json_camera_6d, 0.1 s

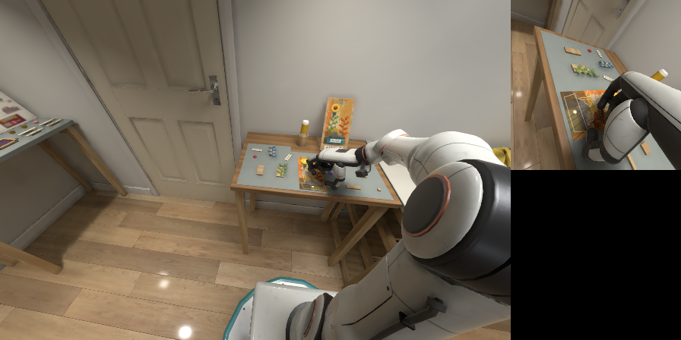R 273 43 724, -10 69 71, -62 -60 50, 27, tips 23 33 155, 23 102 156, 9 62 105, -14 57 93, -31 57 83. Base. Camera 536, 0 -73 -69
{"arm": {"position": [0.273, 0.043, 0.724], "rotation": [-0.778, 0.392, -0.491, -0.620, -0.605, 0.500], "gripper": 0.027, "thumb": [0.023, 0.033, 0.155], "index": [0.023, 0.102, 0.156], "middle": [0.009, 0.062, 0.105], "ring": [-0.014, 0.057, 0.093], "little": [-0.031, 0.057, 0.083]}, "base": [0.000, 0.000, 0.000]}

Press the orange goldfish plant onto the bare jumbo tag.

{"arm": {"position": [0.280, 0.036, 0.724], "rotation": [-0.779, 0.403, -0.480, -0.623, -0.580, 0.525], "gripper": 0.027, "thumb": [0.023, 0.033, 0.155], "index": [0.023, 0.101, 0.156], "middle": [0.009, 0.062, 0.106], "ring": [-0.014, 0.057, 0.094], "little": [-0.030, 0.056, 0.083]}, "base": [0.000, 0.000, 0.000]}
